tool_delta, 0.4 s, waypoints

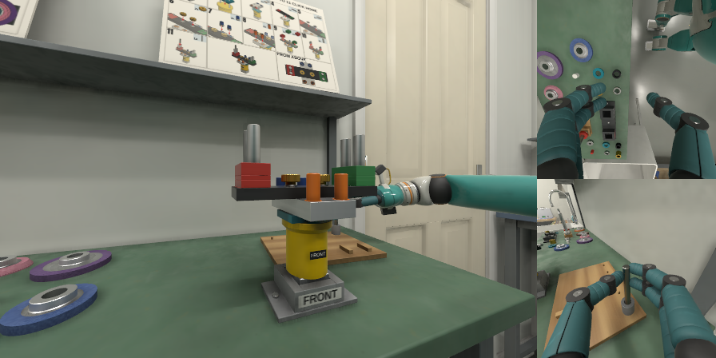R 190 66 487, -96 18 21, 21 0 98, 5, tips 0 -11 145, 12 11 146, -12 11 146. L -264 -75 53, 1 100 1, 28 1 -96, 56, tips 0 37 146, 12 -36 147, -12 -36 147. Base. Head -18 0. Camera 160, 0 0 100, 100 0 0

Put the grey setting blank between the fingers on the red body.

R510500498500500500495t500512495i500491497m500491497 L500500500500500500501t500500500i500500500m500500500 E500500
